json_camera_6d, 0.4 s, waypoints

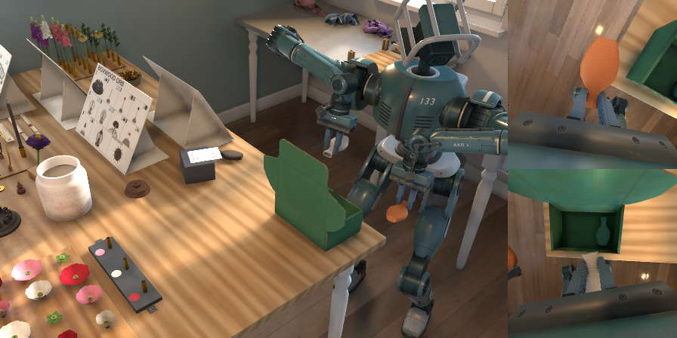R 241 -63 1610, -12 90 42, -80 -34 49, 21. L 446 105 1537, -9 87 48, -80 -35 49, 21. Base. Camera 1109, 0 -82 -57
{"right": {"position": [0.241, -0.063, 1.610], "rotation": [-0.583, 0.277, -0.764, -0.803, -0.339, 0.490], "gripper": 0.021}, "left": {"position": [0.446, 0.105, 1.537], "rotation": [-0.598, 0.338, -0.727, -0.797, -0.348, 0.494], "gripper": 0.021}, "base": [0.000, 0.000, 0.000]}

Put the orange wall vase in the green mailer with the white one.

{"right": {"position": [0.241, -0.063, 1.610], "rotation": [-0.583, 0.279, -0.763, -0.803, -0.339, 0.490], "gripper": 0.012}, "left": {"position": [0.446, 0.105, 1.537], "rotation": [-0.597, 0.337, -0.728, -0.797, -0.348, 0.493], "gripper": 0.012}, "base": [-0.022, -0.056, 0.004]}
